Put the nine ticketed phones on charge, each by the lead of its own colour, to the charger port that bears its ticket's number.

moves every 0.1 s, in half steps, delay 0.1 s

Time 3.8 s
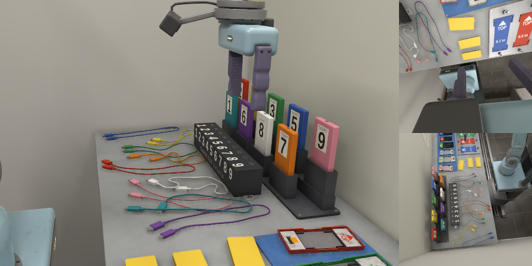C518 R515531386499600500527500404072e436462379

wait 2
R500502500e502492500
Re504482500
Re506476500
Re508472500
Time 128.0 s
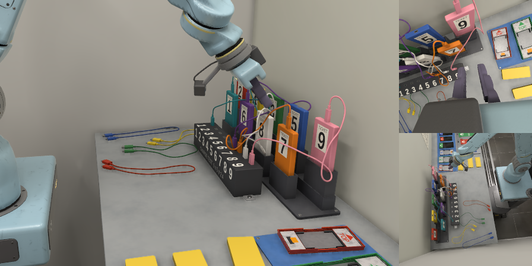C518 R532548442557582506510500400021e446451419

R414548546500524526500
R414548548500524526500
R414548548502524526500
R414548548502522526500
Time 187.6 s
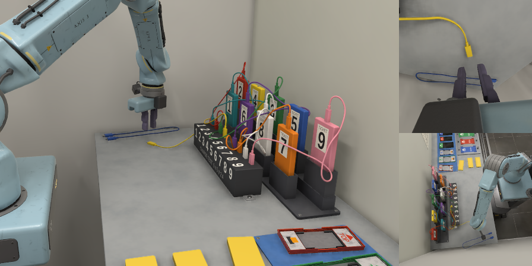C518 R468590533496600503436500423021e462486470

hold
hold
R502504500504500504500
R502508500508498512500
R504512498514498520500
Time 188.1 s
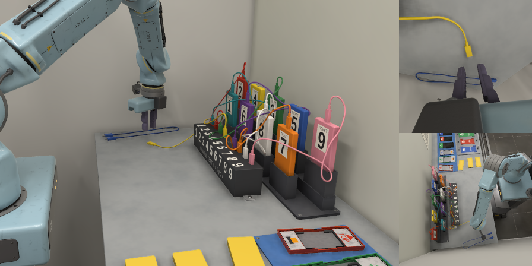C518 R468591533495600505436500423021e463486470

R504514496520498524500
R506514496522498526500e576540446
R506516498524498528500e580554442
R506516498524498530500
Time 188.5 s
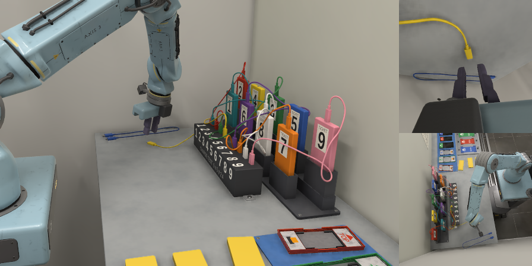C518 R469594533478596517437500422021e475492461

R504516496522496530500
R504516496520498526500
R504518498516500520500
R502520500510498512500
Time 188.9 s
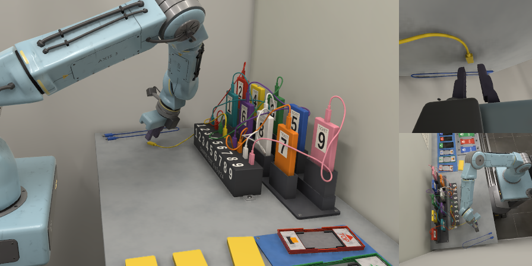C518 R470597532458585532438500421021e490506449

R500524500
R500516500
hold
hold
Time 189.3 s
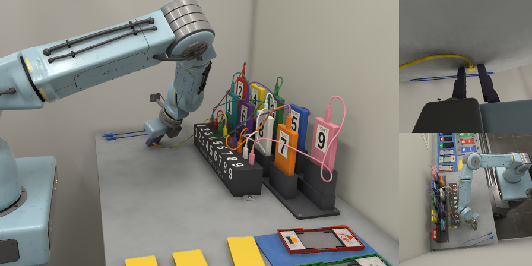C518 R470601532453581536439500421021e494513447

R500502500500500500479
hold
hold
hold
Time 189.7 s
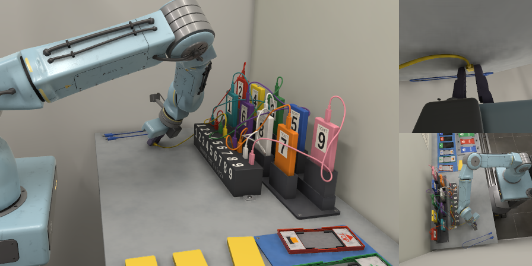C518 R470601532453581536439500421012e494513447

hold
hold
hold
hold
R502488500496498494500
